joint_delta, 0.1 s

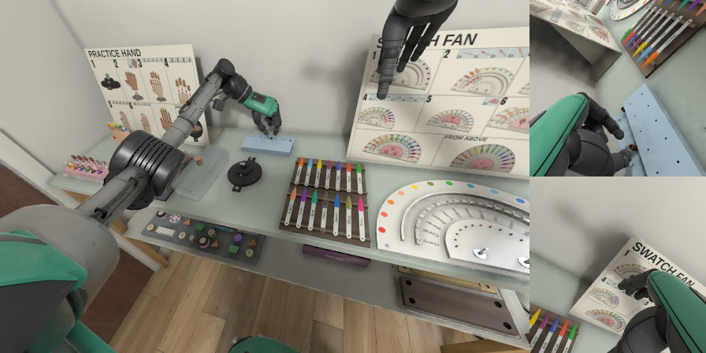R joints 111 17 -69 83 -120 97 -121, 602 4 257, 0 0 -100, 100 0 0, 96, tips 15 -12 123, 21 106 124, 4 106 125, -13 107 122, -28 104 102. L joints 80 29 -30 40 80 -88 -86, 688 279 42, 18 -5 -98, -15 99 -8, 6, tips 15 -32 124, 15 -62 126, 6 -44 74, -10 -40 66, -22 -40 59. Torso joints 162. Camera 181 37 404, 61 35 -71, 40 -91 -10

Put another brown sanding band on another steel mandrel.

L495499501498500504495500t500500500i500500500m500500499r500500500l500500500
